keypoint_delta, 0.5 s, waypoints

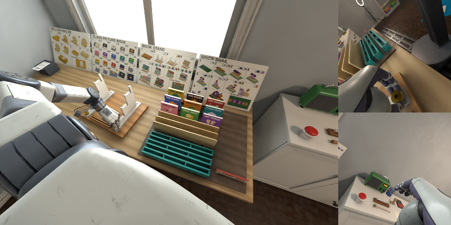R 594 372 47, 32 85 42, 50 -53 68, 96, tips 15 -12 123, 21 106 124, 4 106 125, -13 107 122, -28 104 102. L -324 699 430, 1 100 0, -85 1 52, 20, tips 16 -29 124, 23 -64 125, 6 -64 124, -10 -41 59, -21 -40 54. Base. Head 37 52. Camera 749, 0 79 61, 100 0 0

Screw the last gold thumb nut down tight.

R500500500501501500500501501t500500500i500500500m500500500r500500500l500500500 L500500500525500513474500486t500501500i500499500m500499500r500499499l500500500 B500500500
